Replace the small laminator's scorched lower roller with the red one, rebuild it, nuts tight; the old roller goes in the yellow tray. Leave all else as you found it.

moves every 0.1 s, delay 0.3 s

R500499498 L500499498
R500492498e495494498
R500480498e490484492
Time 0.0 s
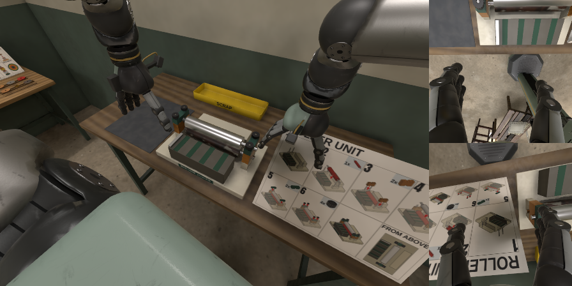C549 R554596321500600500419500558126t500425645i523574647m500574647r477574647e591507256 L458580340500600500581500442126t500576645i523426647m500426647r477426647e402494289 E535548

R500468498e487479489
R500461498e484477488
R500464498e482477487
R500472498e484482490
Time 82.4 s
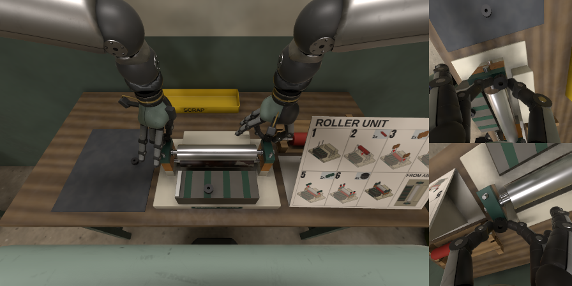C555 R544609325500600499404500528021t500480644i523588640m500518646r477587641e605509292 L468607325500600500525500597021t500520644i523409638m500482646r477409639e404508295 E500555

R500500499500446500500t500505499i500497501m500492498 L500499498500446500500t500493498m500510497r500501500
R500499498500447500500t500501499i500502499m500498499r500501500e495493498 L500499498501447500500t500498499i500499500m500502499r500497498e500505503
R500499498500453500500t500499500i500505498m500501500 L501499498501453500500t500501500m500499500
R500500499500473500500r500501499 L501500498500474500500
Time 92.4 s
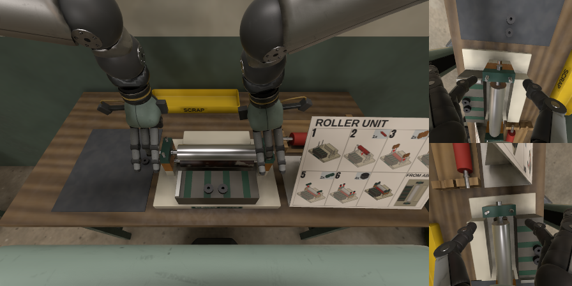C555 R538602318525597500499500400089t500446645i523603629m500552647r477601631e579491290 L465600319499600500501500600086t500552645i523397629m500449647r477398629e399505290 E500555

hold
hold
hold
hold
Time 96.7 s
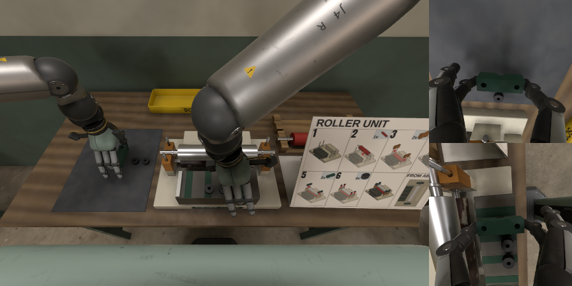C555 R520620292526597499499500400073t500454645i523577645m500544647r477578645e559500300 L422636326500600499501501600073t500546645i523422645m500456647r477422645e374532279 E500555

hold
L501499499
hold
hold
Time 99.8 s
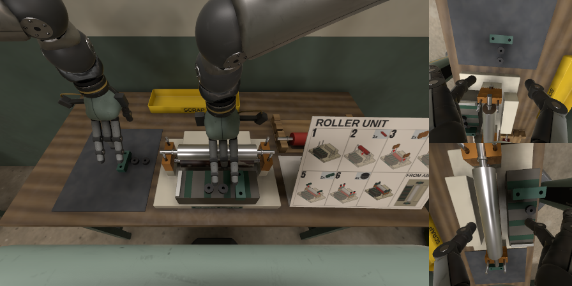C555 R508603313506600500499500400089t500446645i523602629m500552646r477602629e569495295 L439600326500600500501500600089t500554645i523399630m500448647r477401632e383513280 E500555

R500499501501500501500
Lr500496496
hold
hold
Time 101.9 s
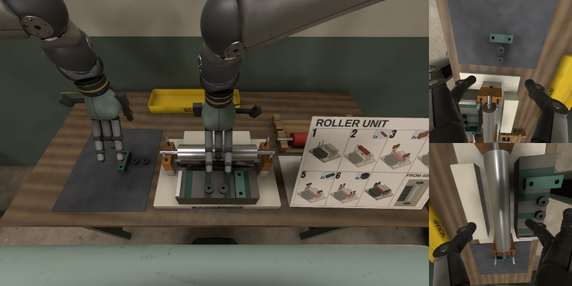C555 R505603318500600501499501400090t500446645i523602629m500553646r477602630e571497297 L439600326500600500501500600089t500554645i523399630m500447647r477402633e384512280 E500555

Rt500488499i500481510m500511499r500483509
Rt500492498i500490504m500505499r500491504
Rt500496499
Lr500494494
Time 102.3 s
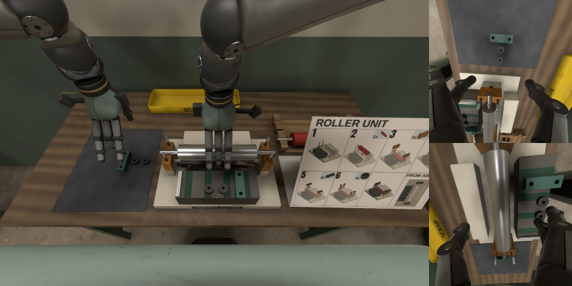C555 R505603318500600501499501400123t500430646i523580644m500571647r477580644e571497297 L439600326500600500501500600089t500554645i523399630m500447647r477402633e384512280 E500555

R501501499t500501500i500498500m500498500r500497500
R501509499t500506500i500495500m500495500r500494500 Lr500496496
R500518499t500509500i500492500m500492500r500492500 Lr500496496
R500523499t500511500i500490500m500490500r500490500
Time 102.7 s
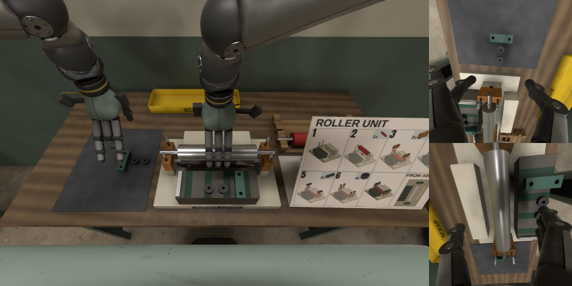C555 R505604318500600501499501400126t500424645i523574647m500574647r477574646e571497297 L439600326500600500501500600089t500554645i523399630m500447647r477402633e384512280 E500555

R499523499t500510500i500490500m500490500r500490500 Lr500496496
R500518499t500508500i500489500m500489500r500489500
R501514498t500506500i500489500m500490500r500489500
R501512499t500506500i500489500m500490500r500489500
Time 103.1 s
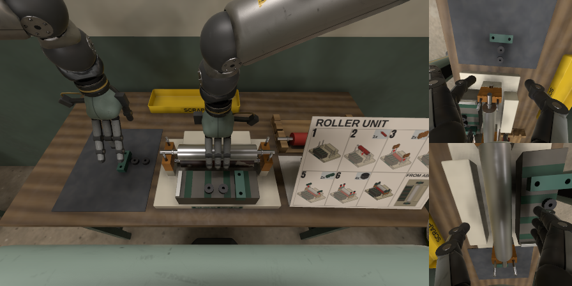C555 R505612318500600500499500400111t500435645i523564647m500564647r477564647e570501300 L439600326500600500501500600089t500554645i523399630m500447647r477402633e384512280 E500555

R501511499t500506500i500489500m500489500r500489500 Lr500496496
R501506499t500507500i500489500m500489500r500489500
Rt500508499i500488500m500489500r500488500
Rt500509500i500488500m500489500r500488500
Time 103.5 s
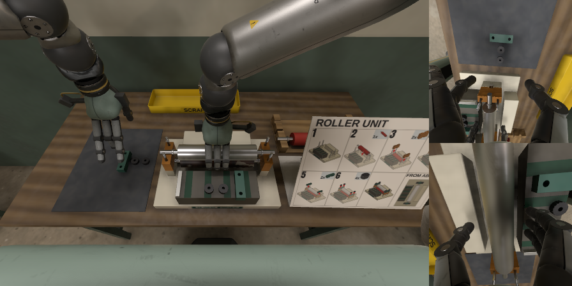C555 R505618318500600500499500400092t500442646i523551647m500552647r477551647e568505304 L439600326500600500501500600089t500554645i523399630m500447647r477402633e384512280 E500555

Rt500509500i500488500m500489500r500488500 Lr500496496
Rt500510500i500488500m500488500r500488500
Rt500510500i500488500m500488500r500488500
Rt500510500i500495500m500489500r500495500
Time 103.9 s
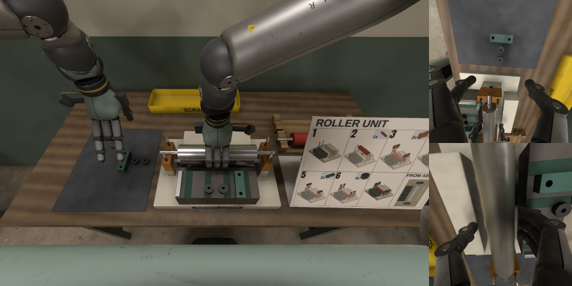C555 R505619318500600501499501400071t500450645i523537647m500539647r477537647e568506304 L439600326500600500501500600089t500554645i523399630m500447647r477402633e384512280 E500555

R501500500t500510499i500501499m500499499r500501499 Lr500496496
Rt500511499i500502499r500502499
Rt500512499
Rt500506499i500496499m500495499r500496499
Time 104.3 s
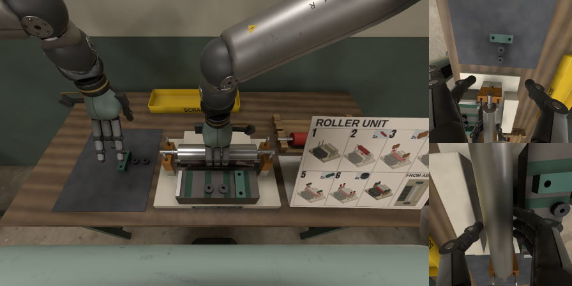C555 R505619318500600500499500400050t500461646i523529647m500528648r477529647e568506304 L439600326500600500501500600089t500554645i523399630m500447647r477402634e384512280 E500555

R501499499t500519494i500486497m500484496r500486497
Rt500532487i500477494m500476494r500477494 Lr500496496
Rt500537483i500476493m500475492r500476493
Rt500538482i500476493m500474492r500476493
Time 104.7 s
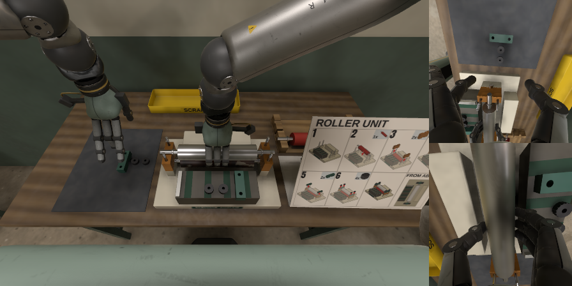C555 R505620318500600500499500400046t500468645i523531646m500531647r477531646e568507304 L439600326500600500501500600089t500554645i523399630m500447647r477403634e384512280 E500555

hold
Rt500538483 Lr500496497
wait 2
Lr500496496
hold
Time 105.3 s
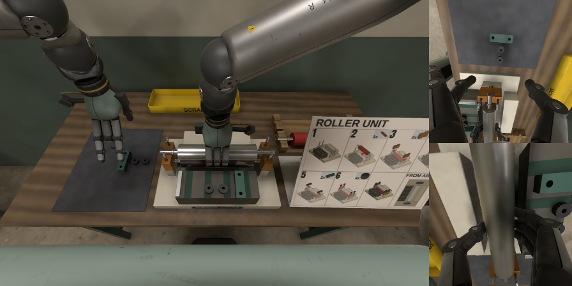C555 R505620318500600500499500400043t500469644i523529646m500529646r477529646e568507304 L439600326500600500501500600089t500554645i523399630m500447647r477402634e384512280 E500555

Lr500496497
hold
hold
Lr500499499
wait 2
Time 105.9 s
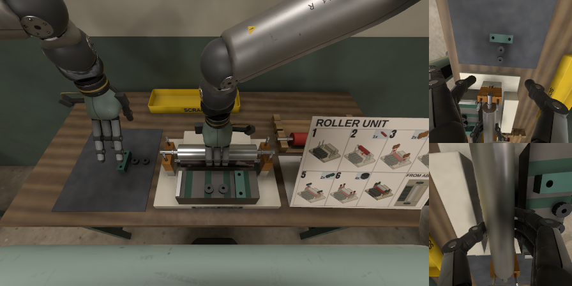C555 R505620318500600500499500400043t500469644i523529646m500529646r477529646e568507304 L439600326500600500501500600089t500554645i523399630m500447647r477399630e384512280 E500555

R501495499
R501491499
R501484499e502490493
R501476499e503485490
R501470498
R501464498
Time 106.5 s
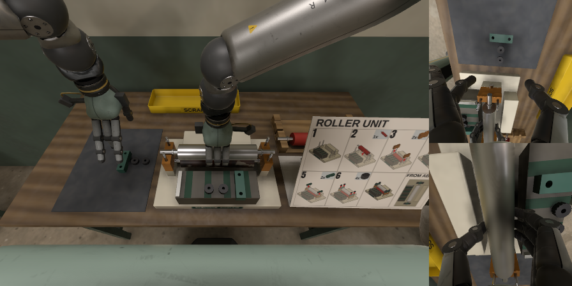C555 R505619318500600500499500400043t500469644i523529646m500529647r477529646e568506304 L439600325500600500501500600089t500554645i523399630m500447647r477398629e384512279 E500555

R502467503
R503474509
R507482517
R510490524
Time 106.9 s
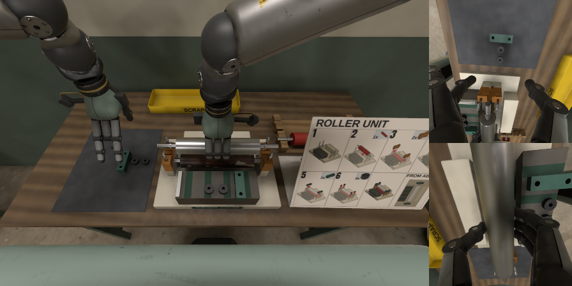C555 R505609318500600500499500400043t500468644i523529647m500529647r477529646e570500299 L439600325500600500501500600089t500554645i523399630m500447647r477398629e384512279 E500555

R514495532e501502501
R519495538e501504503
R525496539500500501500e504505503
R531498537e506506503
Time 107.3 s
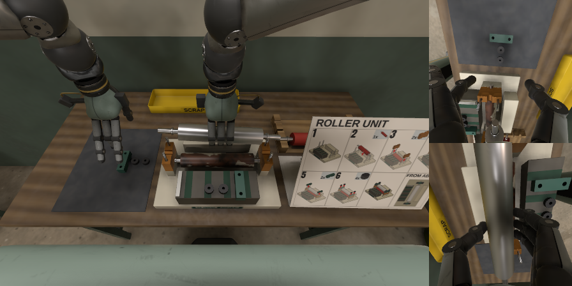C555 R508602326500600500499500400043t500468644i523529647m500529647r477529647e572498297 L439600326500600500501500600089t500554645i523399630m500447647r477398629e384512279 E500555

R538501531500500500500e511507503
R543501526500501500500e519512506
R546502519499501500500e528517506
R550503514499500500500e533522505
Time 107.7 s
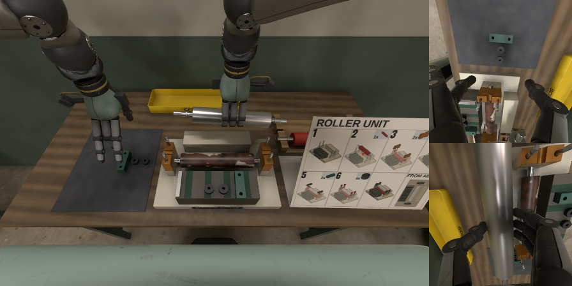C555 R518602342500600499499499400043t500468644i523529647m500529647r477529647e575500298 L439600325500600500501500600089t500554645i523399630m500447647r477398629e384512279 E500555

R551504511e532520501
R551503510499500500500e526513497
R552503509e520507495
R550503509499500500500e520510496
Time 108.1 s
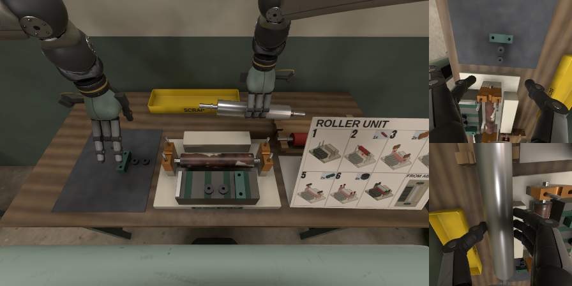C555 R538606352500600498499498400043t500468644i523529647m500529647r477529647e587507300 L439600325500600500501500600089t500554645i523399630m500447647r477398629e383512279 E500555

R551503510e519513498
R551503510499500500500e514511499
R552503510e510508499
R550504509499500500500e507508500
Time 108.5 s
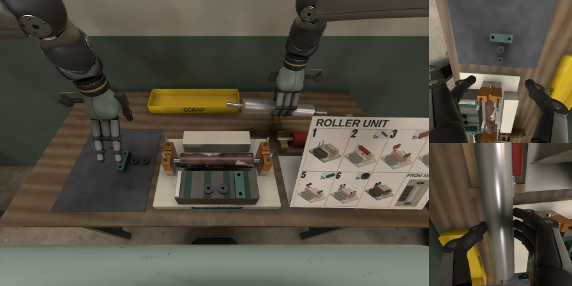C555 R561609357500600496499496400043t500468644i523529647m500529647r477529647e599512298 L439600325500600500501500600089t500554645i523399630m500447647r477398629e383512279 E500555

R549505509e505513504
R547507509e504517507
R543511508500500499500e500517509
R535515507499500500500e496517510
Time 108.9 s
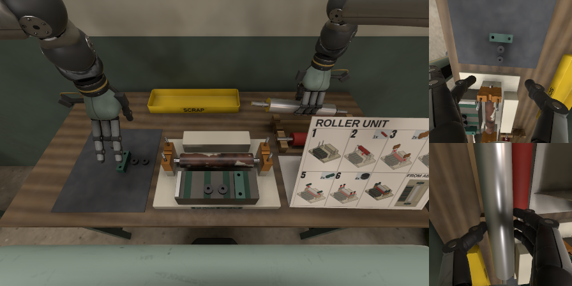C555 R583613362499600493499493400043t500468644i523529647m500529647r477529647e605517296 L439600325500600500501500600089t500554645i523399630m500447647r477398629e383512279 E500555

R525515505e496518510
R516513502e499519508
R508509500e498513506
R503504499e496508506
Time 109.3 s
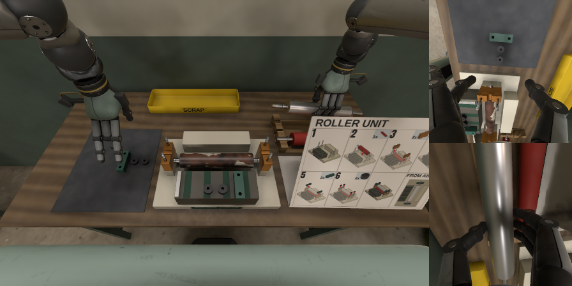C555 R602620366499600492499492400043t500468644i523529647m500529647r477529647e607525299 L439600325500600500501500600089t500554645i523399630m500447647r477398629e383512279 E500555

R499498499e496504504
R498496498e496501503
Re496501503
hold
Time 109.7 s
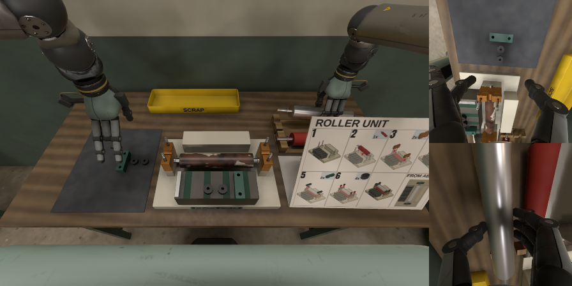C555 R607626367499600491499491400043t500468644i523529647m500529647r477529647e608531300 L439600325500600500501500600089t500554645i523399630m500447647r477398629e383512279 E500555

hold
R499494498
hold
hold
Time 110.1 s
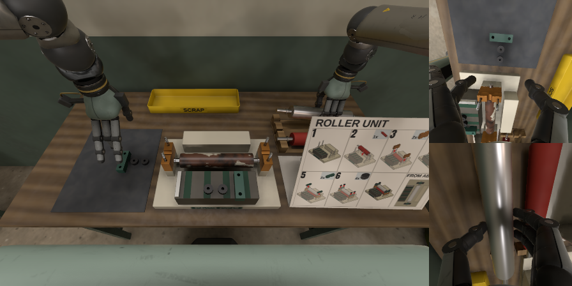C555 R607627367500600492499492400043t500468644i523529647m500529647r477529647e608531300 L439600325500600500501500600089t500554645i523399630m500447647r477398629e383512279 E500555

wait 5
R497494498
R497493497
hold
R499494498
hold
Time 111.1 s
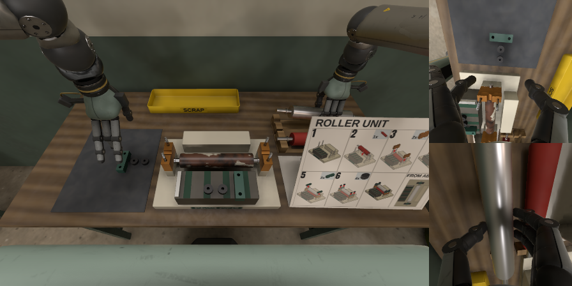C555 R607627367499600492499492400043t500468644i523529647m500529647r477529647e608531300 L439600325500600500501500600089t500554645i523399630m500447647r477398629e383512279 E500555

hold
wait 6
R502503499500500497500
R504511499500499495500
R502511498500499498500
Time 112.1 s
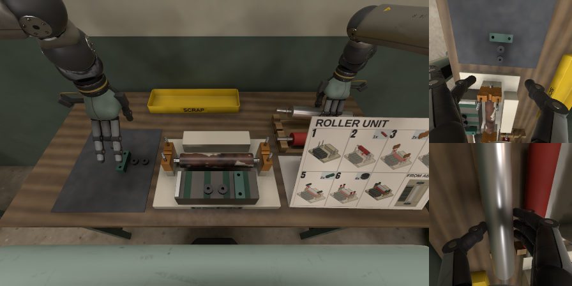C555 R607626367499600492499492400043t500468644i523529647m500529647r477529647e608531300 L439600325500600500501500600089t500554645i523399630m500447647r477398629e383512279 E500555

R499504499500500502500
R498501498
R498500498501500502500
R499499498
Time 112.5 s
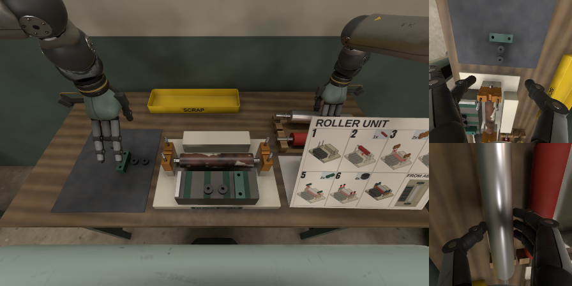C556 R608632367503600491500491400043t500468644i523529647m500529647r477529647e607533301 L439600325500600500501500600089t500554645i523399630m500447647r477398629e383512279 E500555

R500499498500500501500
R500498499500500501500
R501497499
R502495498
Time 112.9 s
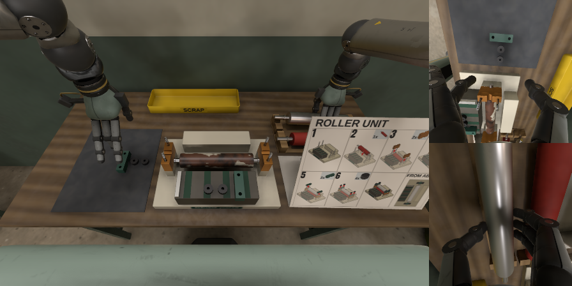C555 R608634367500600492500492400043t500468644i523529646m500529647r477529647e608535301 L439600325500600500501500600089t500554645i523399630m500447647r477398629e383512279 E500555

R504495498
R504496498500500500500
R503498498500500499500
R503499498500500498500
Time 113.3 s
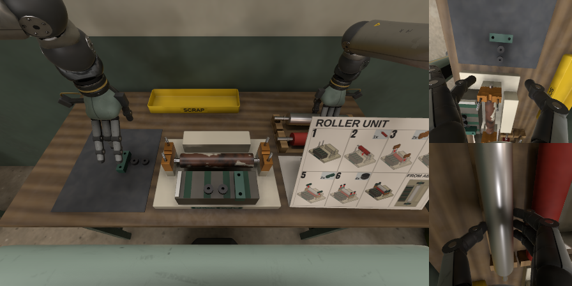C555 R609635367500600491500491400043t500468644i523529646m500529647r477529647e608536301 L439600325500600500501500600089t500554645i523399630m500447647r477398629e383512279 E500555

R503499498500500498500
R502499498
R502498498501500499500
R502498498
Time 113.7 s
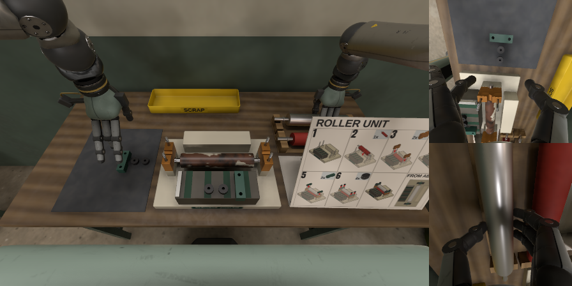C555 R609636367502600491500491400043t500468644i523529646m500529647r477529647e608536302 L439600325500600500501500600089t500554645i523399630m500447647r477398629e383512279 E500555

R502497498
R502496498500500500500
hold
hold
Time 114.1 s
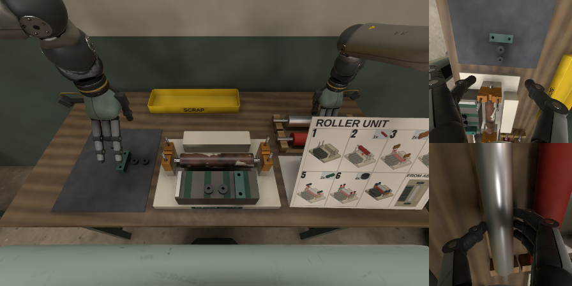C555 R608637367504600492499492400043t500468644i523529646m500529647r477529647e608536302 L439600325500600500501500600089t500554645i523399630m500447647r477398629e383512279 E500555

R502499498t500521494i500488497m500487497r500488497 L503499498
Rt500499500i500499500m500499500r500499500 L507499496
Ri500501500m500501500r500501500 L515499494
L523499494
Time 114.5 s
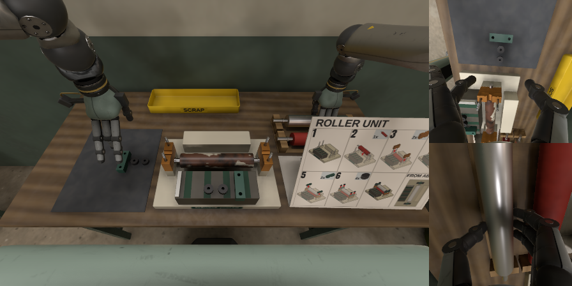C555 R608637367504600492499492400043t500468644i523529646m500529647r477529647e608536302 L439600325500600500501500600089t500554645i523399630m500447647r477398629e383512279 E500555

R502499498t500500499i500501500m500501500r500501500 L530499492
Ri500501500 L535499490
Rt500496500i500505500m500505500r500505500 L537499490e525491517
R500499498t500492500i500507500m500508499r500508499 L535499491
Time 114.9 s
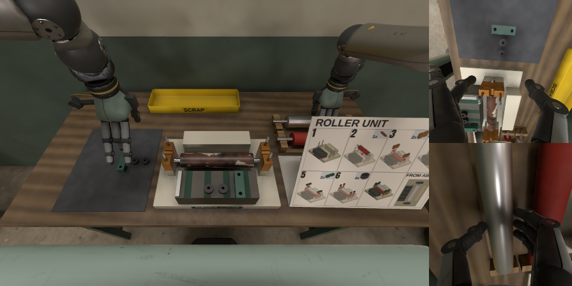C555 R609636367504600492499492400047t500466645i523530647m500531647r477531647e608536303 L447600324500600500501500600089t500554645i523399630m500447647r477398629e387511282 E500555

Rt500492501m500507499r500506499 L529499492
R499498498t500496501 L521499493
R499494499t500500501m500501500r500501500 L513499495
R499489499t500499500i500503500m500502500r500502500 L507499497
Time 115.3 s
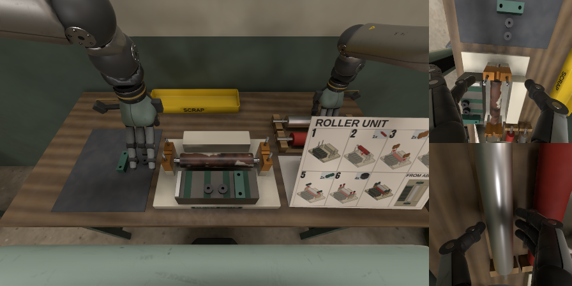C555 R609637367504600492499492400057t500462644i523535647m500536647r477536647e608536302 L462600319499600500501500600089t500554645i523399630m500447647r477398629e396507289 E500555

R497481498t500496500i500506500m500505500r500506500
R493476496t500492500i500509500m500508500r500509500
R487472495t500489500i500511500m500511500r500511500
R480471493t500489500i500511500m500511500r500511500
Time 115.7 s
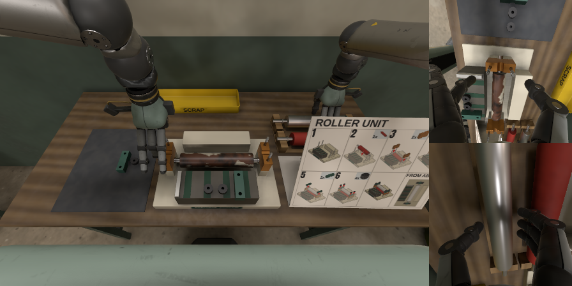C555 R609634367504600492499492400062t500459645i523538647m500539647r477538646e608535302 L468600318500600500501500600089t500554645i523399630m500447647r477398629e401506292 E500555

R471473490501500500500
R464478488
R458481486501500501500
R454484486501500501500
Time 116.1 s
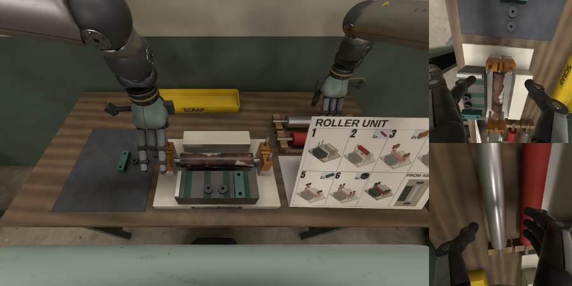C555 R602622365504600492499492400084t500449645i523550647m500551647r477550647e608529300 L468600318500600500501500600089t500554645i523399630m500447647r477398629e401506292 E500555

R453485485501500501500e492486499
R452485485502500501500e488484501
R453485485
R452485484501500501500
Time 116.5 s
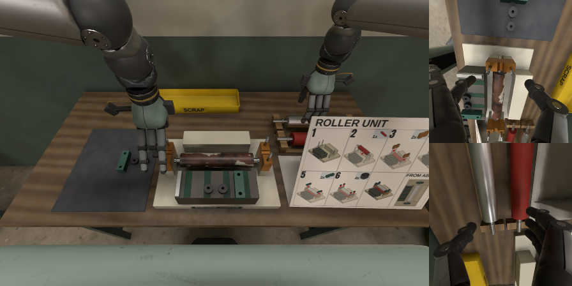C555 R583615360503600495499495400089t500446645i523553647m500553647r477553647e609523297 L468600318500600500501500600089t500554645i523399630m500447647r477398629e401506292 E500555

R453485483501500500500e482484503
R454486481502500500500e479481502
R458487476501500498500
R462488470501500497500e479484501
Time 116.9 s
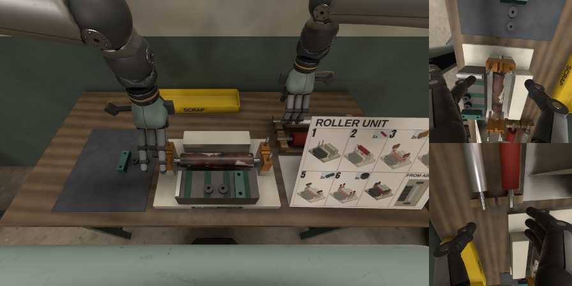C555 R563608354502600497499497400089t500446645i523553647m500553647r477553647e605518297 L468600318500600500501500600089t500554645i523399630m500447647r477398629e401506292 E500555

R468490463501500494500e477479498
R476493458501500492500e476479497
R484495456500500491500e475477494
R490497457499500490500e475479494
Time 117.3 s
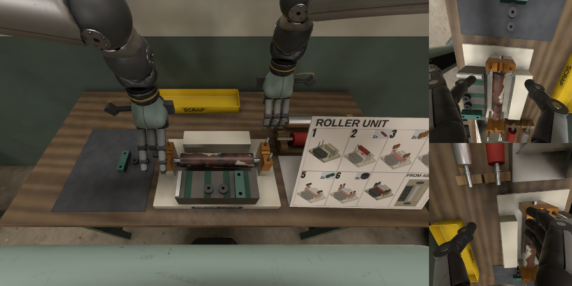C555 R545603343506600500499500400089t500446645i523553647m500553647r477553647e597509297 L468600318500600500501500600089t500554645i523399630m500447647r477398629e401506292 E500555

R495498464499500491500e480487497
R498499470500500493500e483489496
R499500480500500496500e486489495
R500500489499500498500e489492496
